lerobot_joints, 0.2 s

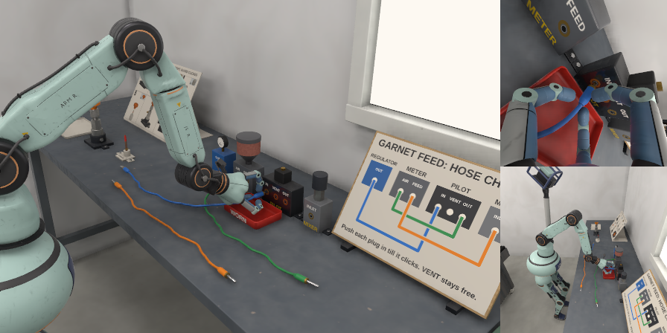R joints 10 43 118 -19 -45 66, 603 -55 887, 84 8 -54, 35 -84 42, 27, tips 0 -22 132, 19 10 132, -19 10 132. Torso joints 291. Base. Camera -89 -1036 1533, 51 75 -42, 83 -56 0
{"j1.pos": 9.9, "j2.pos": 42.5, "j3.pos": 118.2, "j4.pos": -18.9, "j5.pos": -45.4, "j6.pos": 66.2, "grip.pos": 19, "thumb_x.pos": 0.0, "thumb_y.pos": -21.8, "thumb_z.pos": 132.4, "index_x.pos": 18.5, "index_y.pos": 10.4, "index_z.pos": 131.8, "middle_x.pos": -18.9, "middle_y.pos": 10.4, "middle_z.pos": 132.2, "t1.pos": 290.6, "forward.pos": 0.0, "left.pos": 0.0, "turn_left.pos": 0.0}

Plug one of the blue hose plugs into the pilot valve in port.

{"j1.pos": 10.2, "j2.pos": 43.1, "j3.pos": 118.5, "j4.pos": -18.9, "j5.pos": -47.4, "j6.pos": 66.1, "grip.pos": 19, "thumb_x.pos": 0.0, "thumb_y.pos": -21.2, "thumb_z.pos": 132.4, "index_x.pos": 18.9, "index_y.pos": 10.3, "index_z.pos": 132.2, "middle_x.pos": -18.3, "middle_y.pos": 10.3, "middle_z.pos": 132.2, "t1.pos": 290.7, "forward.pos": -0.1, "left.pos": 0.0, "turn_left.pos": 0.0}
